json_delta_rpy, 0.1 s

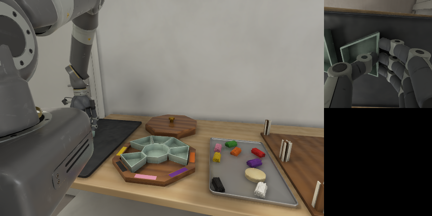R 675 147 859, 0 0 -100, 97 -26 0, 0, tips 0 -11 175, 30 9 178, 0 10 178, -30 10 178. Base. Camera -155 -222 1193, 96 -1 -27, -2 -100 -2

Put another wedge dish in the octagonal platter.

{"arm": {"position": {"x": -0.9, "y": -0.3, "z": 6.3}, "rotation": {"roll": 0.0, "pitch": 0.0, "yaw": 0.5}}}
